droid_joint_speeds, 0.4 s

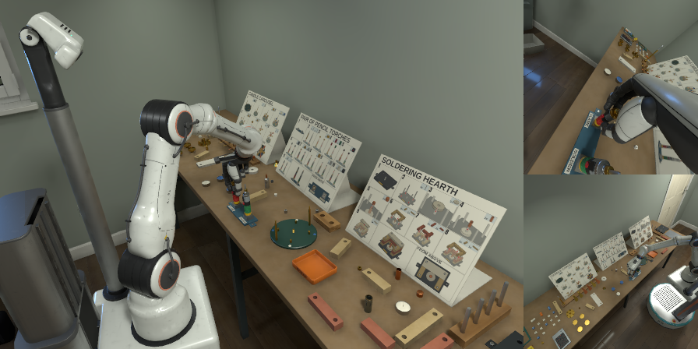R joints -46 20 103 33 48 -96, 387 507 92, 1 0 -100, -14 99 0, 29, tips 22 41 176, 34 91 178, 9 91 177, -14 57 94, -30 56 84. Torso joints 457. Base. Camera 153 -734 827, 24 85 -48, 95 -30 -7

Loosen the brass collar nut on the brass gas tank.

[0.00, 0.00, 0.00, 0.00, 0.00, 0.00, 0.87, 0.000, 0.008, 0.000, 0.000, -0.015, 0.000, 0.000, -0.013, 0.000, 0.000, 0.000, 0.000, 0.000, 0.000, 0.000, 0.000, 0.000, 0.000, 0.000]
